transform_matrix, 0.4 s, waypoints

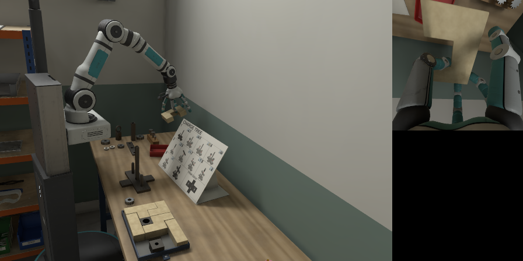R 660 56 262, 33 3 -94, 76 59 28, 48, tips 0 -31 146, 89 -29 145, 19 26 146, -19 26 146, -89 -29 145. Base. Camera -337 -1422 797, 58 74 -35, 80 -59 7
matrix: -0.565 0.756 0.331 0.660 0.807 0.590 0.029 0.056 -0.173 0.284 -0.943 0.262; gripper: 0.048; thumb: 0.000 -0.031 0.146; index: 0.089 -0.029 0.145; middle: 0.019 0.026 0.146; ring: -0.019 0.026 0.146; little: -0.089 -0.029 0.145
base: 0.000 0.000 0.000

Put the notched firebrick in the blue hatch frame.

matrix: -0.528 0.788 0.317 0.557 0.824 0.565 -0.034 -0.047 -0.206 0.243 -0.948 0.306; gripper: 0.033; thumb: 0.000 -0.009 0.135; middle: 0.006 0.010 0.136; ring: -0.006 0.011 0.138; little: -0.090 -0.029 0.145
